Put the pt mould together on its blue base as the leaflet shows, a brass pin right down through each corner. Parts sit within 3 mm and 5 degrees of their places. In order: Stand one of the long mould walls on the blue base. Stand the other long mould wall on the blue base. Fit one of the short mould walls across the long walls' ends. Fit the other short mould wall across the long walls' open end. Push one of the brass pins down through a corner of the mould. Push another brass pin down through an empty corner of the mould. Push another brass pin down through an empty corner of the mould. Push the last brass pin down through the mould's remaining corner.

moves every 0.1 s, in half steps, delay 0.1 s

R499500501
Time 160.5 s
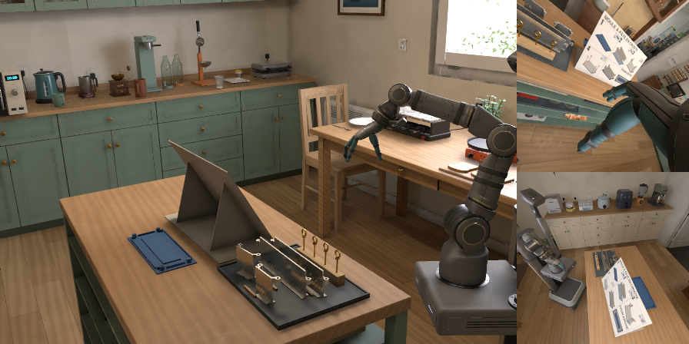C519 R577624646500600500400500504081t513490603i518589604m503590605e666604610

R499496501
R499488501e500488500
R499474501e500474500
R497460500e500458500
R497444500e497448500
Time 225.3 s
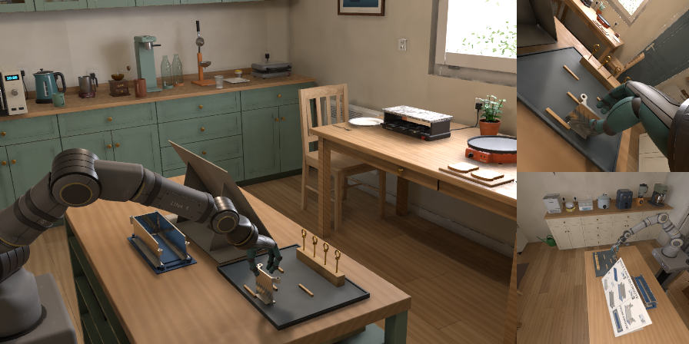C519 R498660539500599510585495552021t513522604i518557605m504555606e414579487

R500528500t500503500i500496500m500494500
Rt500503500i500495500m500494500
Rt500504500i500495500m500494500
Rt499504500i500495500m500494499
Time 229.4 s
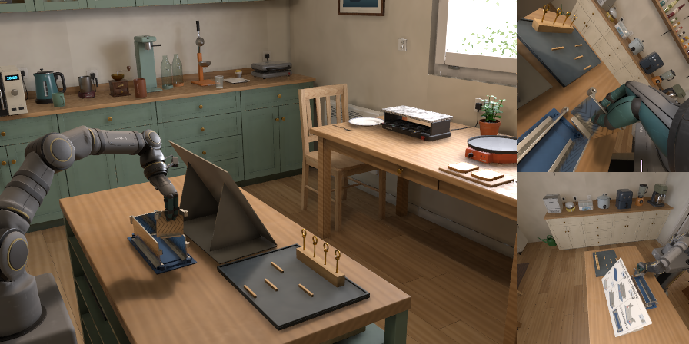C519 R436644590499600494553495415000t513531605i518545605m503542606e378585549

R503500500500486503500
R506502500498476506500t499506498
R506504500498476506500
R506506500
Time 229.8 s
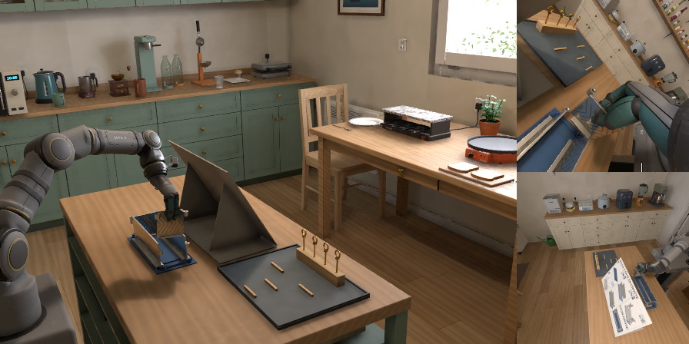C519 R436644590499600493557495418000t513531605i518545605m503542606e378584548

R503512500
R503516500
R504516498501500499500
R506514500503500497500
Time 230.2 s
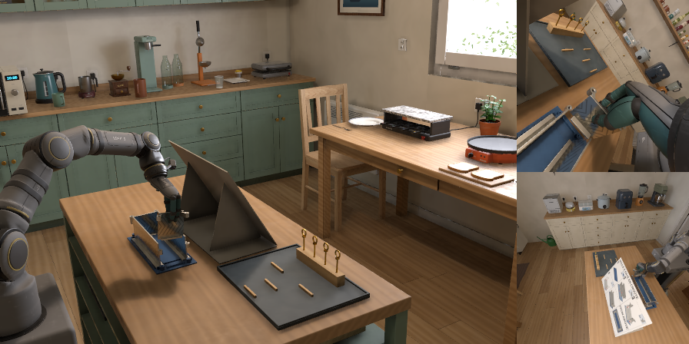C519 R437645591498600492563496422000t512531605i518545605m503542606e377584548

R500518497508500488500
R493524493513500479500
R490536491514500481500
R491548489514500491500
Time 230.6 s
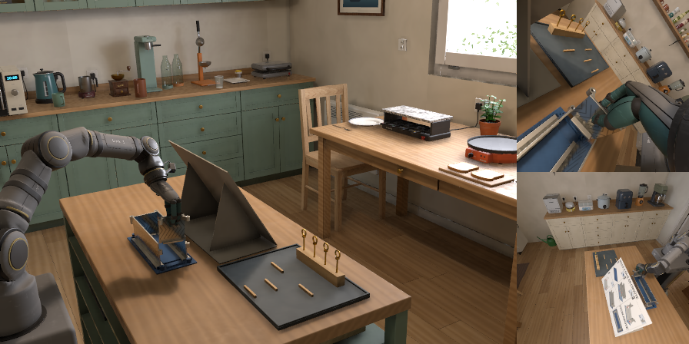C519 R437648591502600495562495422000t512531605i518545605m503542606e376583548

R497558492511500499500
R501562493510500504500
R502558494510500504500
R502550494509500505500
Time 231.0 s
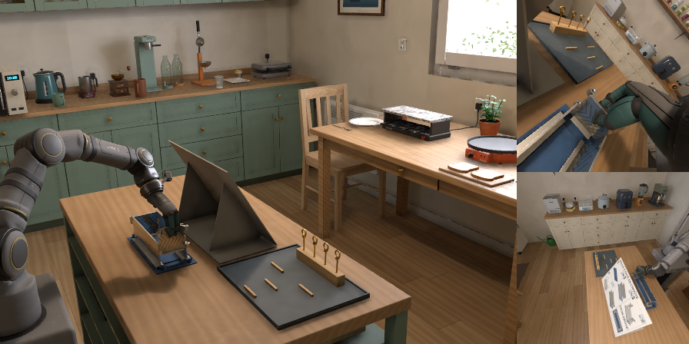C519 R436656590506600502562498422000t512531605i518545605m503542606e373582547

R502536494
R502524494
R503514497
R503506497
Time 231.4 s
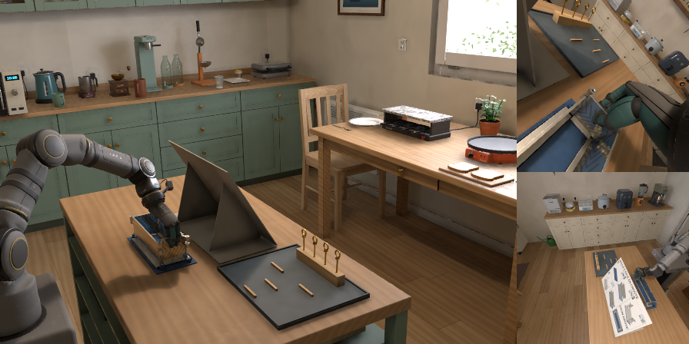C519 R436663589504600505562502422000t512531605i518545605m503542606e374583548

R504502496
R505500494
R503502497496500496500
R499506501491500495500
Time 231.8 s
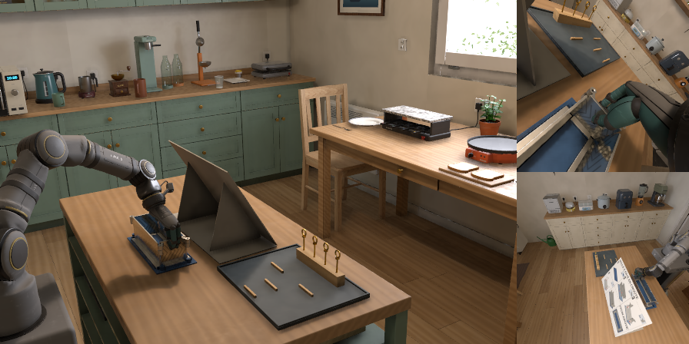C519 R436664589504600505562502422000t512531605i518545605m503542606e374583548

R496508504488500492500
R496506507490500494500
hold
R499502501
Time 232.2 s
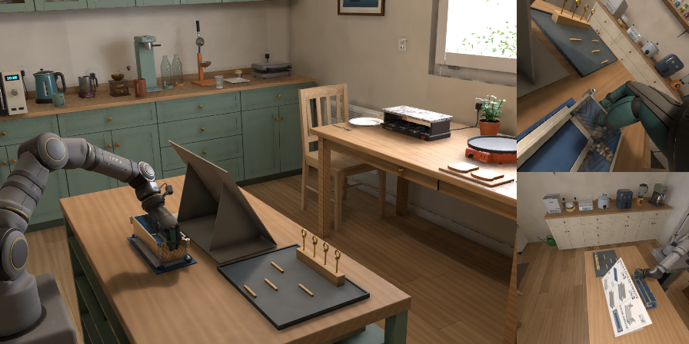C519 R436665589507600501562496422000t512531605i518545605m503542606e374586550

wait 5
Rt499503499i500499500m501498499
Rt500499500i500499500m500499500
Ri500501500m500501500
Rt500499500i500502500m500502500
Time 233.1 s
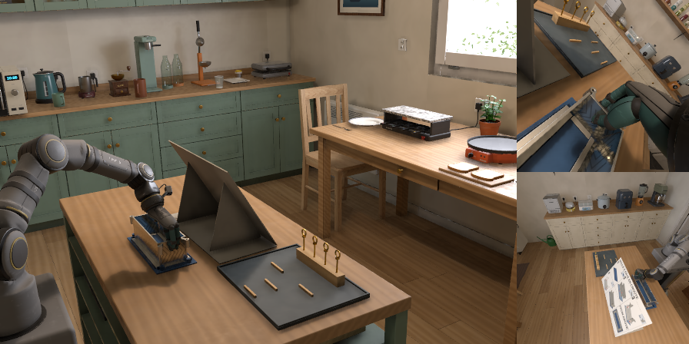C519 R436665590508600499562494422002t512529605i518545606m503542606e373586551

Rt500498500i500503500m500503500
Rt500497500i500503500m500503500
Rt500492500i500508500m500511500
Rt500488500i500513500m500516500
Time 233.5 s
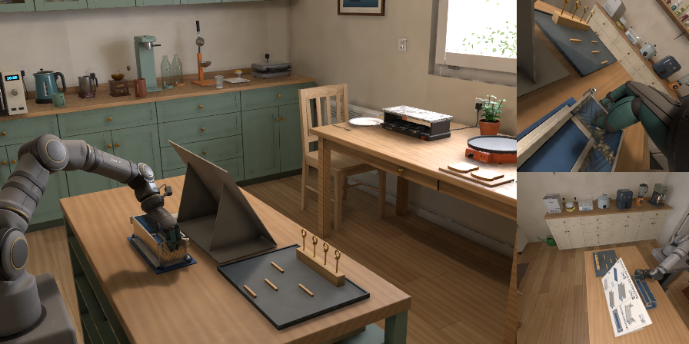C519 R436666590508600499562494422007t512527605i518548605m503546606e373587551

Ri500513500
Rt500495500m500508500
hold
Ri499501500
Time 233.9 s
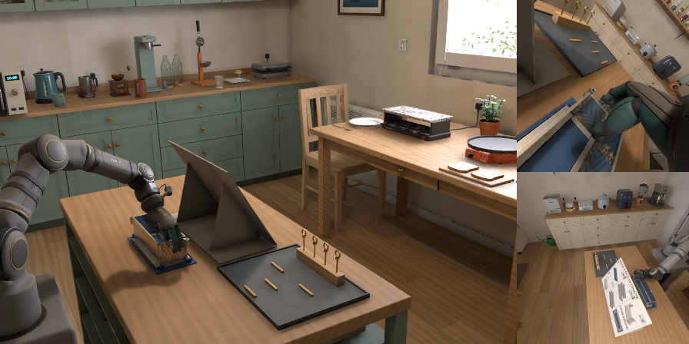C519 R436666590508600499562494422032t512517605i518561606m503561606e373587551

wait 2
R501490499
R501476499
R505452488500494500500
R509430468497486500500
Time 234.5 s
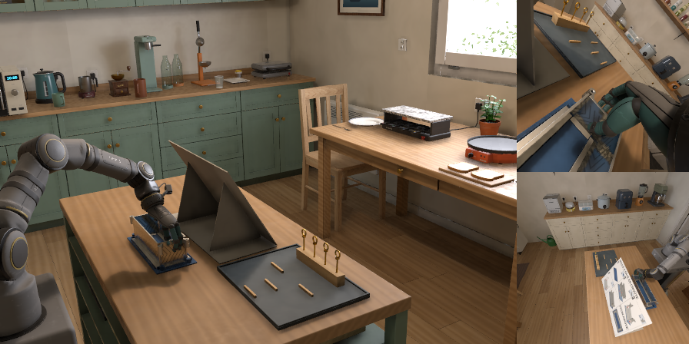C519 R436664590508600499562494422032t512517605i517562606m503561606e373586550

R519426437497470500500
R531446399497452500500
R542476371497436500500
R549502357496426502500
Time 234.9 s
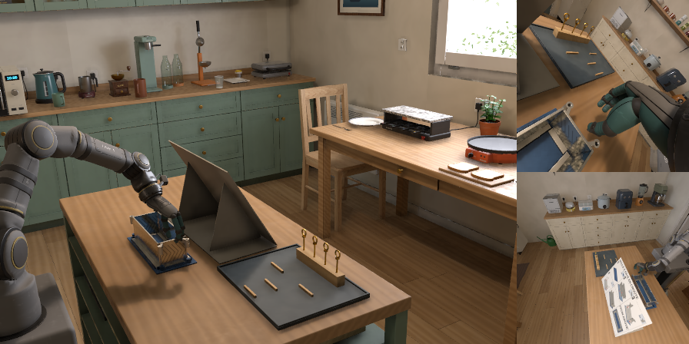C519 R439654580508600500574493433032t512517605i517562606m503561606e371576543

R558520359496422502500
R569528371495420503500
R583532389495418503500
R596532406496418502500
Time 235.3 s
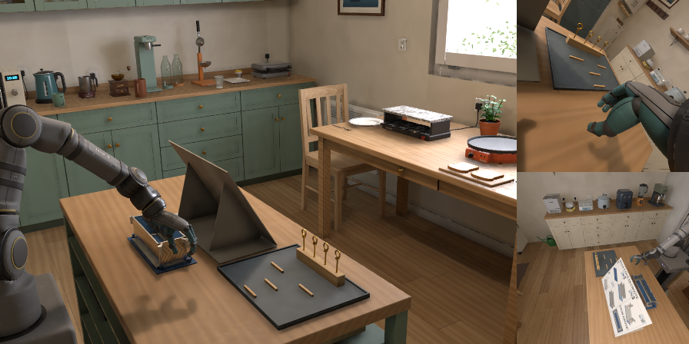C519 R449656560508600501594493468032t512517605i517562606m503561606e371564527

R602530427497422500500
R599526449499432501500
R596524464499440501500
R593520476497448500500
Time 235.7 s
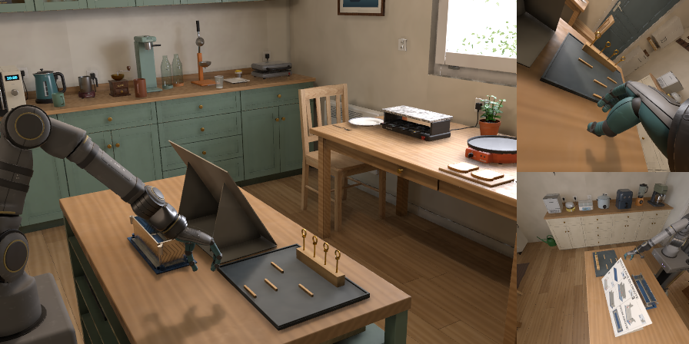C519 R463661549506600501600494508032t512517605i517562606m503561606e378563523

R592518483499452499500
R590514489500456497500
R590514492501458499500e611538387
R582512495503464497500
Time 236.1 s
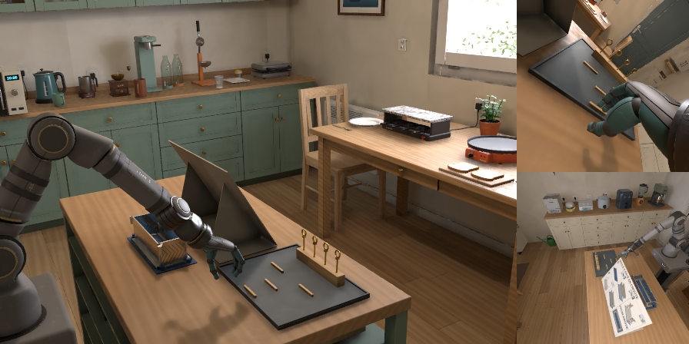C519 R476665547506600501594494533032t512517605i517562606m503561606e395566514

R569514494504470498500
R548512494
hold
R513504498501496499500
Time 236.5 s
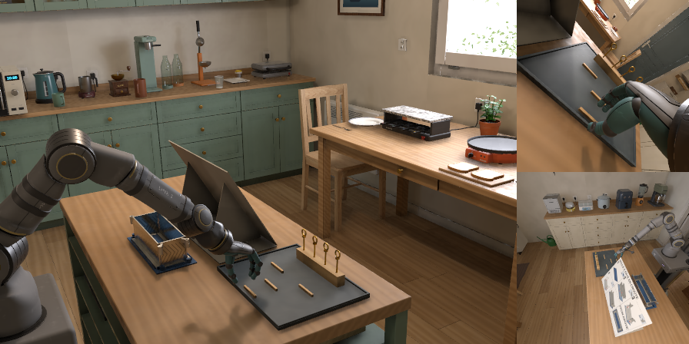C519 R486667546506600502588494547032t512517605i517562606m503561606e408573500

hold
hold
hold
hold
R500514500
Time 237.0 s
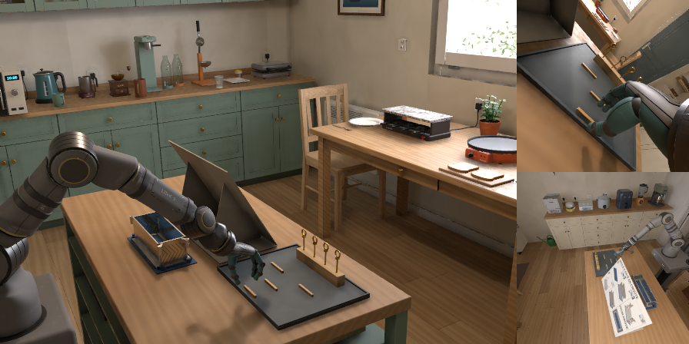C519 R487667546507600503587493548032t512517605i517562606m503561606e410574498

R500530500
R500544500501498501500
R499550499
R493540493
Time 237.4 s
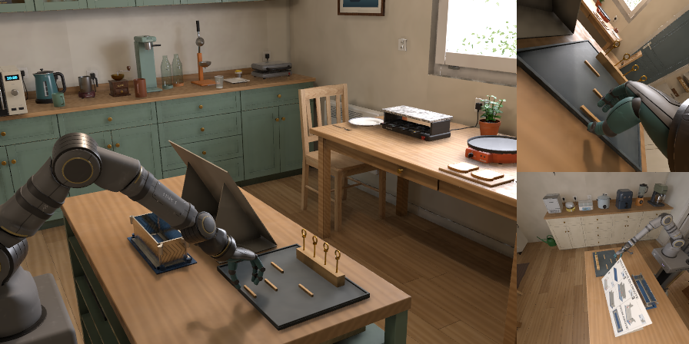C519 R487672546506600503587493548032t512517605i517562606m503561606e410575501

R482528490
R474512485
R468504479
R462500477
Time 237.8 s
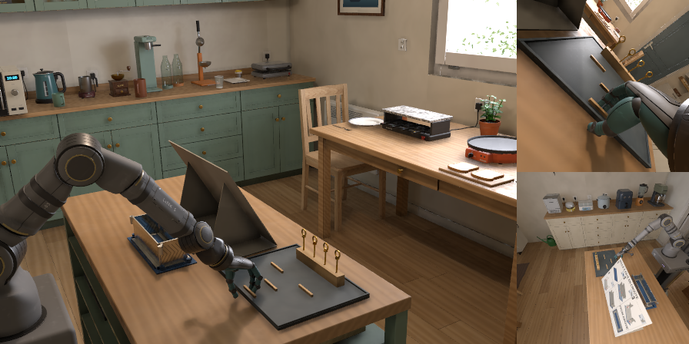C519 R485676545506600504587493549034t512517605i517563606m503563606e411576504

R459500474m501498499
R459500477i500497500m501497499
R465500479i500496499
R475500486m500497499
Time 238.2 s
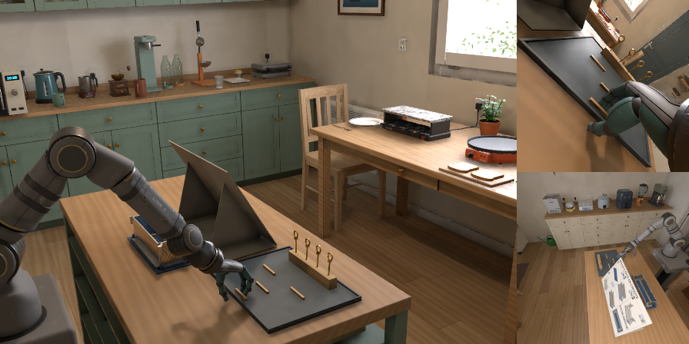C519 R479676541506600504587493549034t512517605i517564606m504564606e407572507

hold
Ri501496500m500497499
R497500497i501497500m500497499
hold
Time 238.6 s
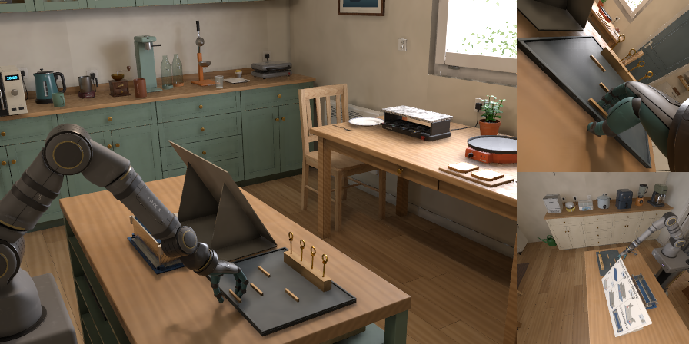C519 R477676540506600504587493549032t512517605i518561605m504562605e405571507

hold
hold
hold
Ri499499499m500499500
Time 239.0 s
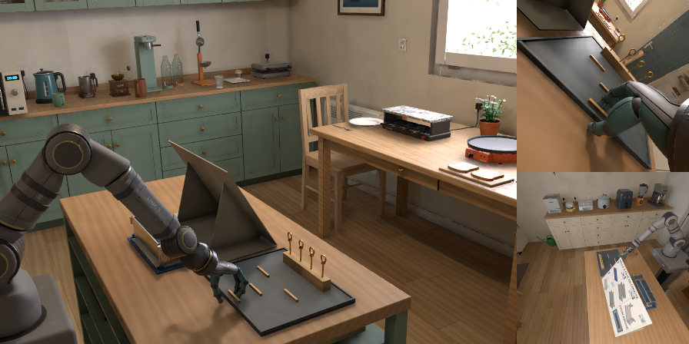C519 R477676540506600504587493549031t512517605i518560605m504561605e405571507

hold
Rm500500501
Rm500501500
Ri500501500m500501500
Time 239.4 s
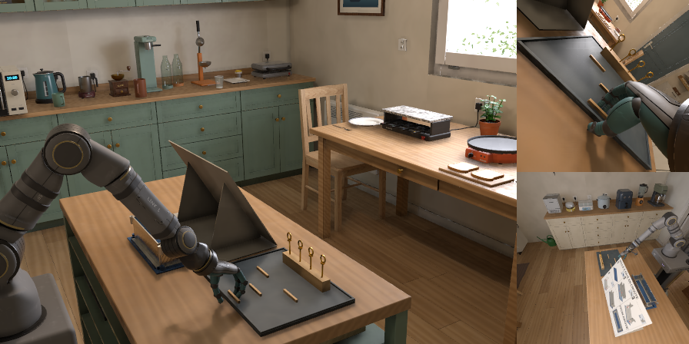C519 R476676540506600504587493549031t512517605i518560604m504560605e405571507

Ri500502501m500501500
hold
R503494500
R504480501
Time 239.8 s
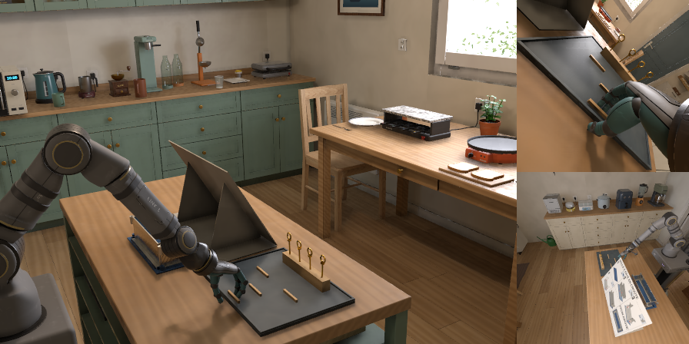C519 R476676540506600504587493549032t512517605i518562605m504561605e405571507

R515464513
R533446535504500498500
R559432560508500497500
R580426582515500495500
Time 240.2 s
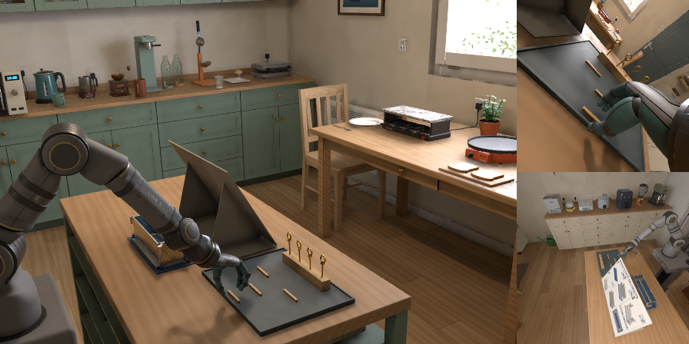C519 R479671543506600504587492549032t512517605i518562605m504561605e404570504

R595426598517502493500
R603428604519502493500
R604430608519500493500
R604432608521500492500
